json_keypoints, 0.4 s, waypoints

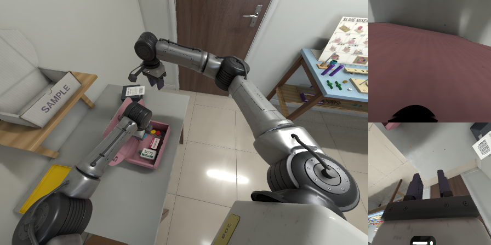R 614 -318 228, -2 -1 -100, 99 14 -2, 35. L 532 -116 110, 22 11 -97, 44 -90 0, 44. Base. Camera 205 -51 640, 34 -39 -85, -75 -66 0
{"right": {"points": [615.8, -316.9, 347.7, 586.5, -322.1, 228.2, 640.7, -314.2, 227.2]}, "left": {"points": [506.4, -128.3, 226.0, 546.5, -144.3, 109.6, 518.2, -86.9, 109.6]}, "base": [0.0, 0.0, 0.000]}

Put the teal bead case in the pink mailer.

{"right": {"points": [616.0, -317.3, 347.6, 586.7, -322.6, 228.2, 641.0, -314.6, 227.1]}, "left": {"points": [507.7, -128.9, 207.3, 547.6, -144.3, 91.0, 520.9, -88.7, 90.8]}, "base": [-0.1, -0.1, 0.000]}
